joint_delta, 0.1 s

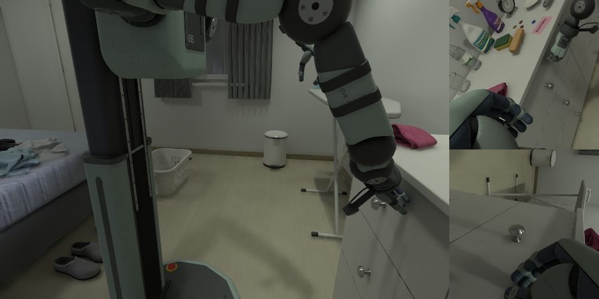R joints 84 2 10 63 -33 13 -112, 605 -46 762, 71 1 -71, -4 100 -2, 6, tips 13 30 105, 17 49 105, 4 49 105, -10 48 101. L joints 160 31 4 129 11 -10 -39, 415 227 1026, -20 -1 -98, -89 41 18, 33, tips 12 -17 105, 17 -62 105, 3 -62 106, -10 -62 102. Torso joints 765. Base. Camera 320 -608 1066, -19 93 -32, 98 20 0

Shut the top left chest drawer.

R502500500503500500502499t500500500i500500500m500500500r499500501 L502501499502500501500499t500500500m500499500r500500500 B500500500
